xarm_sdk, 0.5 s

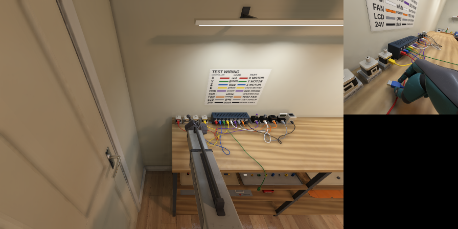R 753 -290 885, 51 -2 -86, -4 -100 0, 0, tips 15 36 122, 16 63 122, 7 32 73, -8 28 67, -17 31 58. Base. Camera 36 145 1704, 74 -23 -64, -30 -95 0
arm.set_servo_cartesian([753.1, -289.7, 885.0, 179.7, -30.4, -2.1])
arm.set_gripper_position(0)
arm.move_thumb(15.3, 35.9, 122.1)
arm.move_index(16.2, 62.6, 122.3)
arm.move_middle(6.8, 32.0, 72.8)
arm.move_ring(-8.0, 28.5, 66.6)
arm.move_little(-16.6, 31.0, 58.0)
base.move(0.0, 0.0, 0.0)

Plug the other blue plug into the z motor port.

arm.set_servo_cartesian([753.4, -289.8, 909.6, 179.7, -30.4, -2.1])
arm.move_thumb(15.8, 43.4, 119.2)
arm.move_index(16.8, 55.9, 121.3)
arm.move_middle(6.8, 32.0, 72.5)
arm.move_ring(-8.1, 28.4, 65.2)
arm.move_little(-16.1, 31.1, 58.7)
